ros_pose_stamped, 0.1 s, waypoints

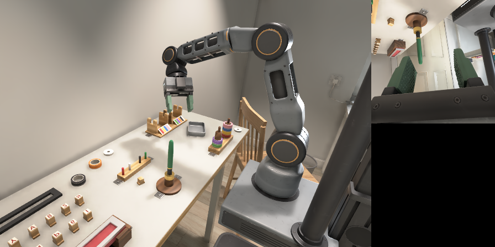R 415 78 198, -46 45 -77, -70 -72 0, 62. Base. Camera 46 704 494, 43 -79 -44, -86 -51 7
pose: {position: {x: 0.4152, y: 0.0776, z: 0.1985}, orientation: {x: -0.872, y: 0.353, z: 0.314, w: 0.130}}
gripper: {position: 0.0617}
base: {forward: 0.0000, left: 0.0000, turn_left: 0.000}

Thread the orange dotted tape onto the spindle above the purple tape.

pose: {position: {x: 0.4874, y: 0.1599, z: 0.1951}, orientation: {x: -0.838, y: 0.426, z: 0.300, w: 0.160}}
base: {forward: 0.0003, left: 0.0000, turn_left: 0.001}
